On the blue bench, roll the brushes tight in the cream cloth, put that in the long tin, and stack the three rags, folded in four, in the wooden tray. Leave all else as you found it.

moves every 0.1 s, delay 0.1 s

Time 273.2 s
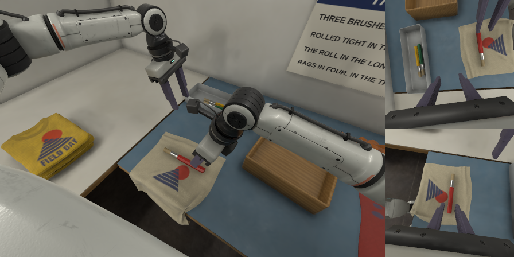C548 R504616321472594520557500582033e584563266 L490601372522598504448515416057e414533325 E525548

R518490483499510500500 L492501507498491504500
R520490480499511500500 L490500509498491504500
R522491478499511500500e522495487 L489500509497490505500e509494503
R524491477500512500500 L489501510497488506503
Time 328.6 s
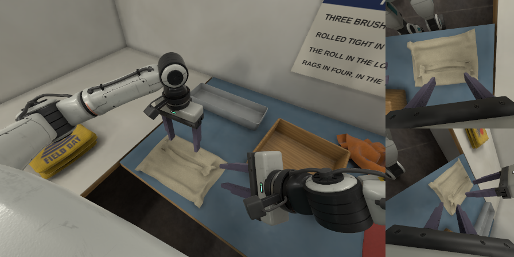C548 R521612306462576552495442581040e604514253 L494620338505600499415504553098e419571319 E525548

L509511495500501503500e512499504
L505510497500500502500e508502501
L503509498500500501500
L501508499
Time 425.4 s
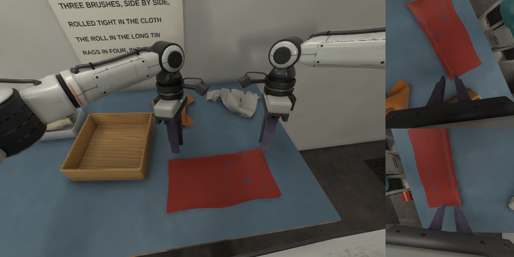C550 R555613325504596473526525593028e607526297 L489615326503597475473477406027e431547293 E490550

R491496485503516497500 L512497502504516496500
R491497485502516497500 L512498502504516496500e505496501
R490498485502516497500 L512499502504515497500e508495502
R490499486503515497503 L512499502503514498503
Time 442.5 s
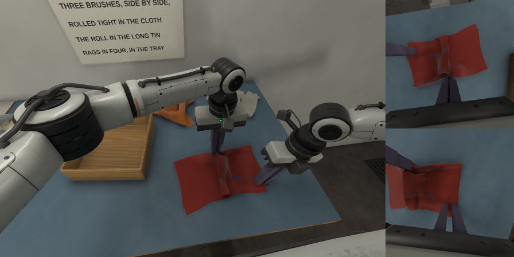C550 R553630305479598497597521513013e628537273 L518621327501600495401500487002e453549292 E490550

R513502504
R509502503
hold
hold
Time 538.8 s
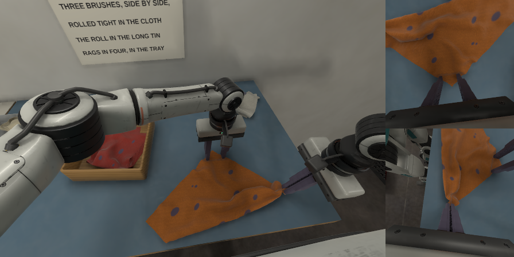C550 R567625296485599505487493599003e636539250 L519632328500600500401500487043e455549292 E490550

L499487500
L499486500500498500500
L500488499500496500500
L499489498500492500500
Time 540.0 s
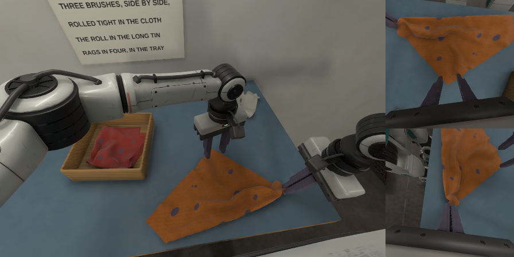C550 R567624296485599505487493599003e636539250 L518622325500600500408500462043e451543293 E490550

L502500501501486499500
L501500502501483499500
L501501502501483499500
L502500501501484499500
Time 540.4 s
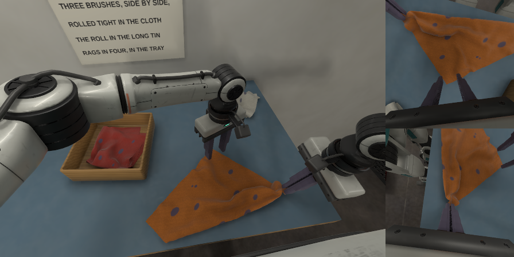C550 R567624296485599505487493599003e636539250 L518622326501600501416501446043e450543293 E490550

L501500501501484499500
L501500501501484499500
L502500501501484498500
L502500501501484498500e499497501
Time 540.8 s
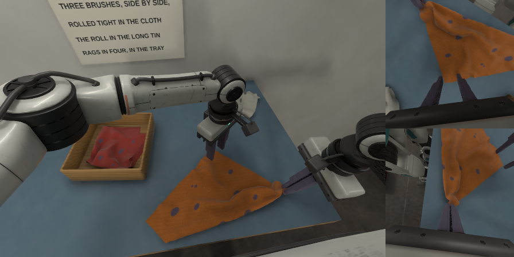C550 R567624296485599505487493599003e636539250 L519622326503600503434504425043e449544293 E490550

L501500502501485498500
L501500502500485498500
L502500501500485498500
L502500501501485499500
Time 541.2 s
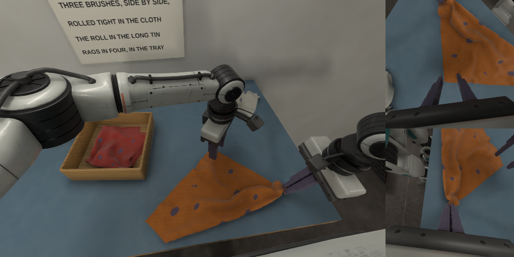C550 R567624296485599505487493599003e636539250 L519622327505600505452506413043e448542293 E490550

L501500501501485499500
L501500501500485498500
L501500501500485498500
L501500501501485498500
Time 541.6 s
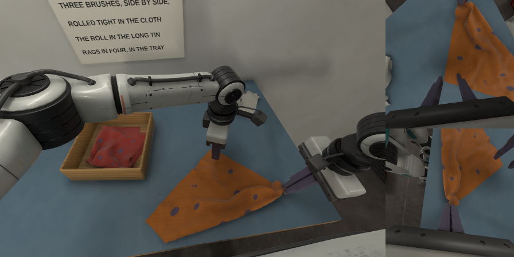C550 R567624296485599505487493599003e636539250 L520622327506600507477508403043e448543293 E490550

L501500501501485498500
L501500501500486498500e499499500
L502500501500486497500
L502500501500485497500
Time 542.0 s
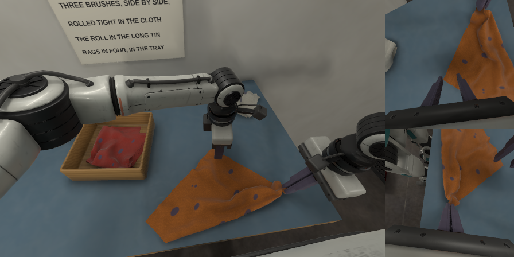C550 R567624296485599505487493599003e636539250 L520622328507599509497509400043e447543293 E490550

L501501501500485498500
L501500501501485498500
L502500501501484497500e497499500
L502501501500483496500
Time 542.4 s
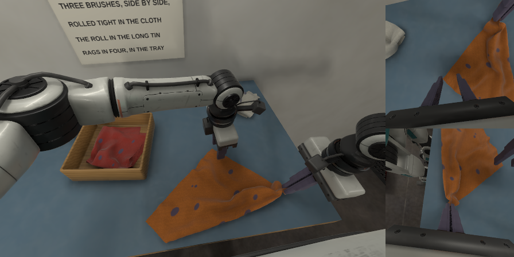C550 R567624296485599505487493599003e636539250 L521622328508599512521510403043e446544293 E490550

L501501501500483496500
L502501501500483496500
L502501501500483497500
L501502501500483497500e499499500
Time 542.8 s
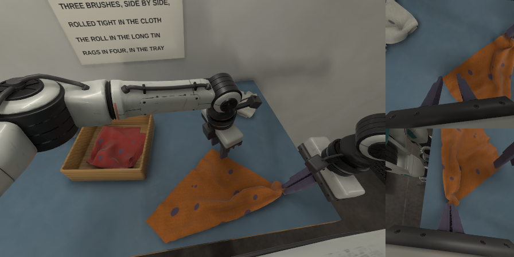C550 R567624296485599505487493599003e636539250 L522623329511598514546508412043e445545293 E490550

L501502501500484496500
L501501501500485496500
L502502500500486496500
L502502501500488497500
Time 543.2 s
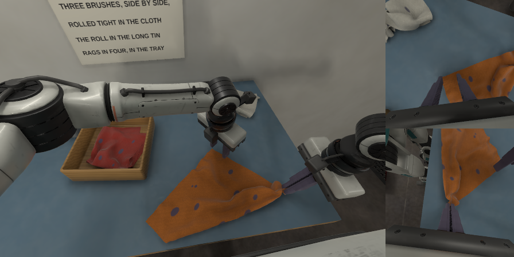C550 R567624296485599505487493599003e636539250 L523623329512598517567504426043e444545293 E490550

L501503501500489498500
L501503500500491498500
L501503500500493498500
L500503500500495498500
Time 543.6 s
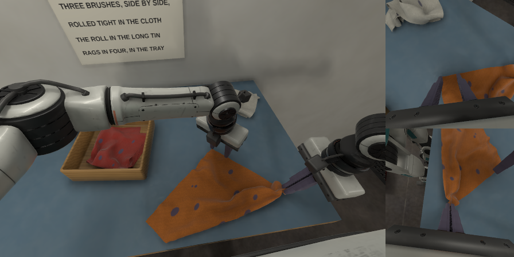C550 R567625296485599505487493599003e636539250 L523625329513597519579502439043e444547293 E490550

L500504500500497499500
L500506500
L500509500
L500512500500500500500
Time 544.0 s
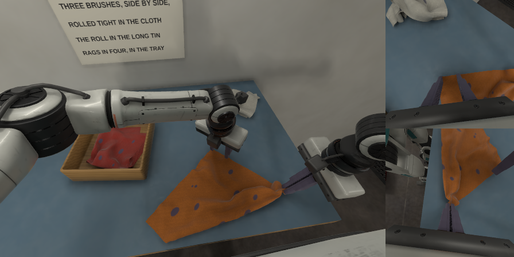C550 R567624296485599505487493599003e636539250 L523627329514597520582500443043e444548293 E490550

L500513500
L500508500
L500502501500500500497
hold
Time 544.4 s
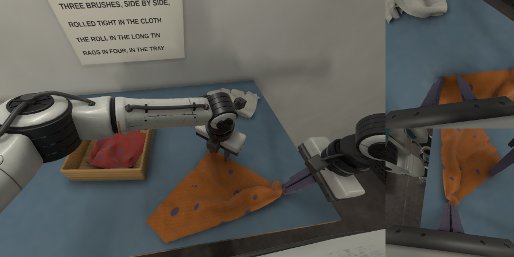C550 R567624296485599505487493599003e636539250 L523631330514597520582500443043e444551293 E490550

L500502500
L500502500500500500496
hold
hold
L500502500500500500496
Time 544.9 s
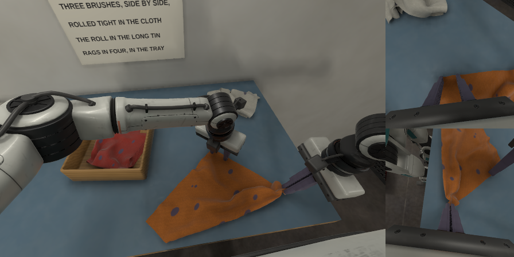C550 R567625296485599505487493599003e636539250 L523631330514597520582500443039e444551293 E490550

hold
hold
hold
L500502500500500500496
hold
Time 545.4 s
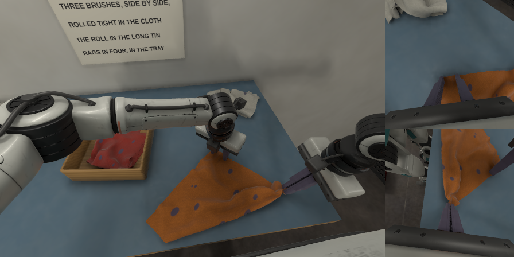C550 R567625296485599505487493599003e636539250 L523631330514597520582500443032e444551293 E490550

L500502500500500500497
hold
hold
hold
L500502500500500500496
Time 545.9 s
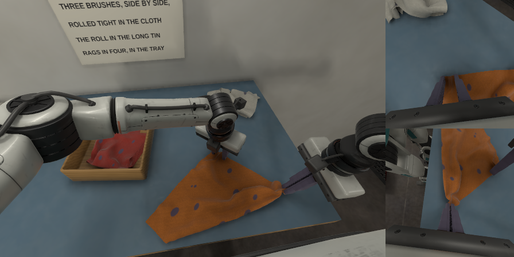C550 R567624296485599505487493599003e636539250 L523631330514597520582500443029e444551293 E490550

Le501496501
L500502500500500500497
hold
hold
